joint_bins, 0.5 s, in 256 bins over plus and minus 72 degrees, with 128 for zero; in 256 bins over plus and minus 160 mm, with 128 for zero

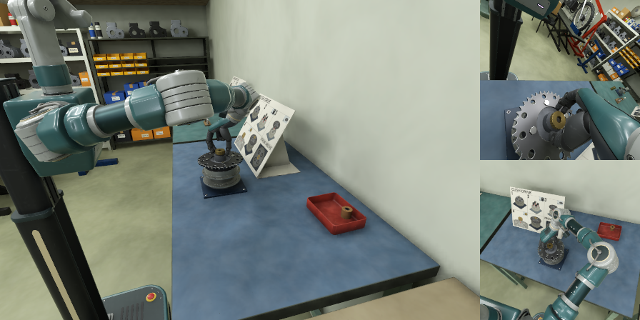R joints 107 28 -110 84 -37 74 93, 495 -4 145, 1 1 -100, -64 76 0, 44, tips 14 18 124, 24 77 126, 6 76 125, -10 41 65, -22 39 59. Torso joints 672. Base. Camera 309 -816 480, 28 87 -41, 95 -32 -3

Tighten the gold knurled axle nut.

124 101 131 107 108 181 48 118 128 128 128 128 128 128 128 128 128 128 128 129 128 128 128 128 128 128 128
